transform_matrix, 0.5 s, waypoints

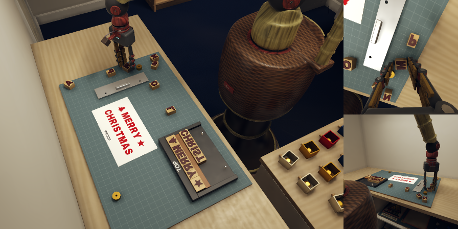R 520 -304 44, 0 1 -100, 36 -93 -1, 44. Base. Camera 821 562 887, -31 -51 -80, -86 52 0
matrix: 0.932 0.361 -0.001 0.520 0.361 -0.932 0.005 -0.304 0.001 -0.005 -1.000 0.044; gripper: 0.044
base: 0.000 0.000 0.000

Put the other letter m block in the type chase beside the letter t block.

matrix: 0.935 0.354 -0.002 0.520 0.354 -0.935 0.006 -0.304 0.000 -0.007 -1.000 0.044; gripper: 0.030
